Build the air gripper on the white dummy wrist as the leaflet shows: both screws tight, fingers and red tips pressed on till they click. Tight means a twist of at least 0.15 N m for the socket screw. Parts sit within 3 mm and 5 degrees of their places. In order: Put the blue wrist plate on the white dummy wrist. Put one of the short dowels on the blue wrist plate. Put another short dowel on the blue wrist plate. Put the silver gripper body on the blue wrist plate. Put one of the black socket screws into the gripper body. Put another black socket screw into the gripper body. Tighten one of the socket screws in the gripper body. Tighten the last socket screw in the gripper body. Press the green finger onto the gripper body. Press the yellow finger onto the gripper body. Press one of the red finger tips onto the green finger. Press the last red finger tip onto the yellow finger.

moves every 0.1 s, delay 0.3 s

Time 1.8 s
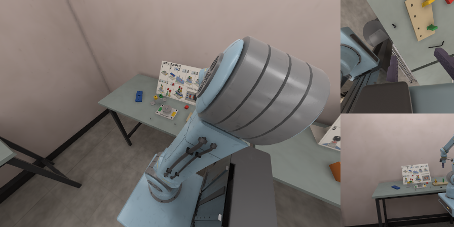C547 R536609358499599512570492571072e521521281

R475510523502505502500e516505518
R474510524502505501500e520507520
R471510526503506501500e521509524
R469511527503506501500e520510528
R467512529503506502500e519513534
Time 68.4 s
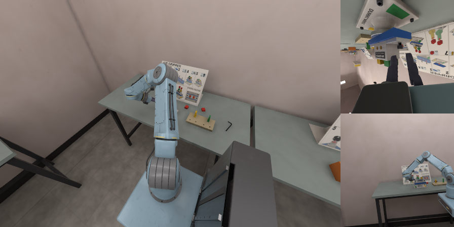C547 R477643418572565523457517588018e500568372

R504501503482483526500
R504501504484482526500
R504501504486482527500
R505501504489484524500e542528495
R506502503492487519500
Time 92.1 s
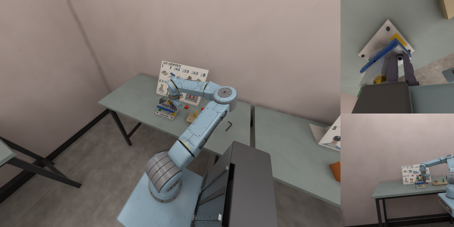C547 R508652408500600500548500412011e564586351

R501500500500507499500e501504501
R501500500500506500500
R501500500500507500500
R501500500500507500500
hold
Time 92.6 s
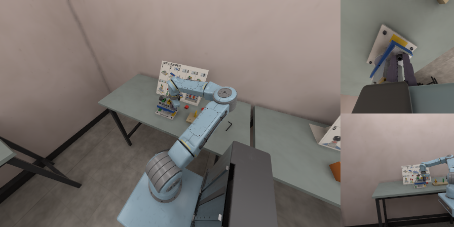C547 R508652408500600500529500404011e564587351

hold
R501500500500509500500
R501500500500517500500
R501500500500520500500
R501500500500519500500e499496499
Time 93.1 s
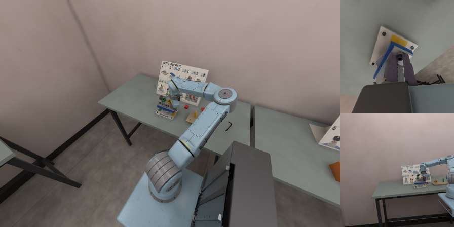C547 R508652408500600500521500402011e565588351

R500500500500499500500e500500500
hold
hold
hold
hold
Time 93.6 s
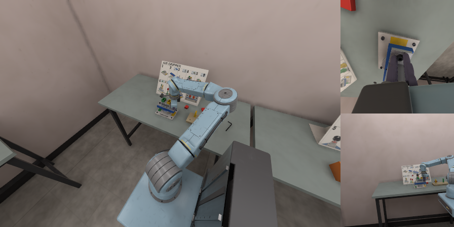C547 R508652408500600500503500400012e565588351

R500500500500500500510
R500499501500500500503
hold
R500500500
hold
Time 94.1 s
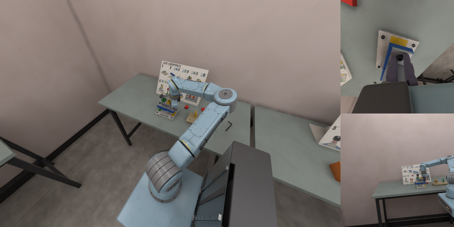C547 R508652408500600500504500400018e565588351

hold
hold
hold
hold
R500500500500500500485
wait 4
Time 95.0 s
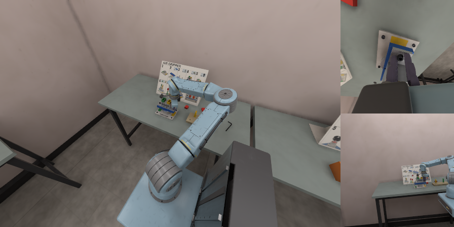C547 R508652408500600500504500400012e565588351

hold
hold
hold
R500500500500508500500
R501500500500516500500
R501500499500520500500e498492498
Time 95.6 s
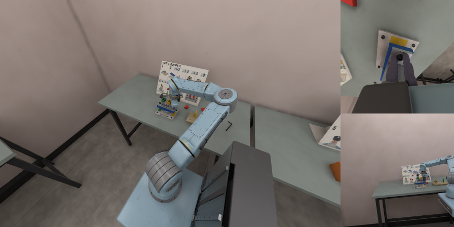C547 R508652408500600500504500400012e565588351

R501500499500520500500
R501500499500515499500
R501500499500510500500
R500500499500507500500
R500500499499507500500
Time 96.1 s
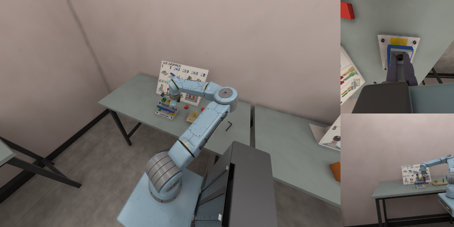C547 R509652408500600500476500403012e564586350

R500500499499507500500
R500500499500506500500
R500500499500504500500
hold
hold
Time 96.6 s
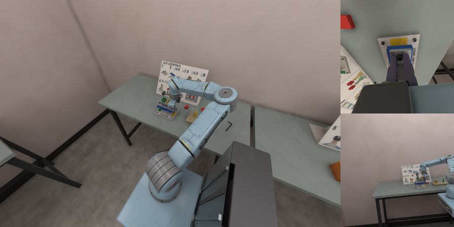C547 R509652408500600500463500407012e564586350

R500500500500500500510
R500500500500497500503e498495500
R499500501499479500500e489478499
R498500501500460500500e486475500
R497499501500452500500
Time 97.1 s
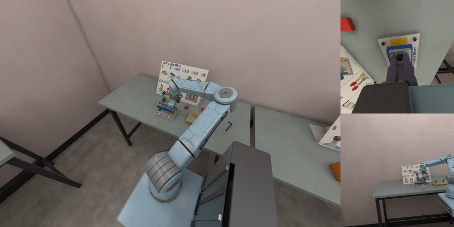C547 R509652408500600500461500408017e564585350

R498500500500451501500
R498501500500460501485
R499500500500479500500
hold
R499500500500499500500
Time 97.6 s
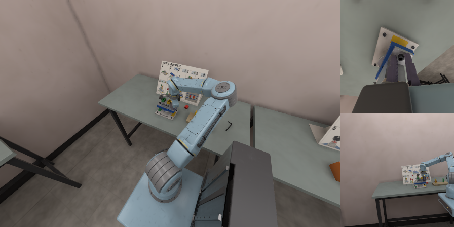C547 R508652408500600500535500406014e560578350

hold
hold
hold
hold
R500500498
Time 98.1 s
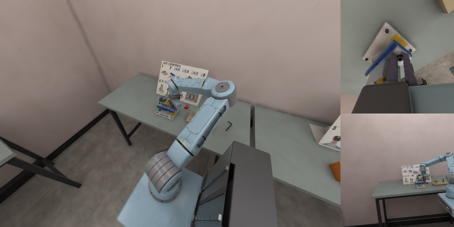C547 R508652408500600500545500411012e560578350

R502500497500502500500
R502500497500508500500
R503500497500515500500
R503500497500520499500
R503500498499520499500
R503500498499515500500
R502500497499511500500
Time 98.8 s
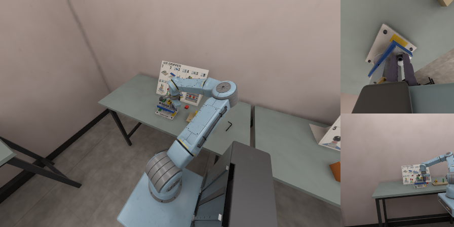C547 R508652408500600501528501404011e561578349

R502500497499509500500
R502500497499508499500
R502500497499508499500e502503500
R502500497499508500500
R502500497499508500500
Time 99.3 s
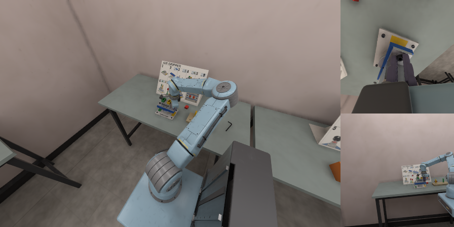C547 R508652408500600501509501400011e561578349

R502500497499508500500
R502500497499508500500
R502500497499508500500
R501500497499508499500
R501500497499508499500
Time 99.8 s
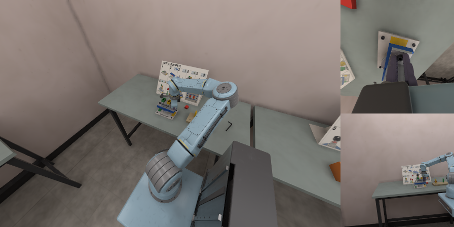C547 R509652408500600501497501400012e562579349

R501500497499508500500
R501500497499508500500
R501500497499508500500
R501500497499508500500
R501500497499508500500
